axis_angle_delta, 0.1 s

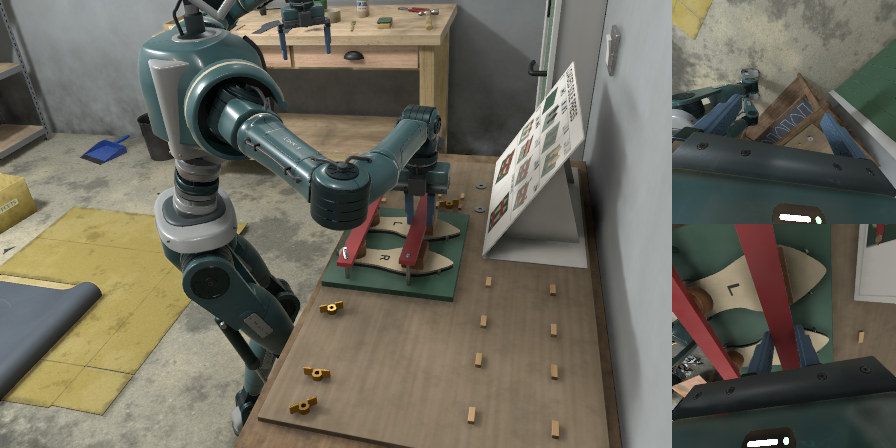R 365 -330 98, 0 0 -100, 80 -60 0, 29. L 347 322 286, -1 1 -100, 99 -12 -1, 110. Base. Camera -94 -1243 730, 25 81 -53, 94 -34 -8

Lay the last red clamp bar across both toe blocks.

right position: -0.1 0.0 -0.3; gripper: 1.8
left position: 0.0 0.0 0.0
base: 0.0 0.0 0.0
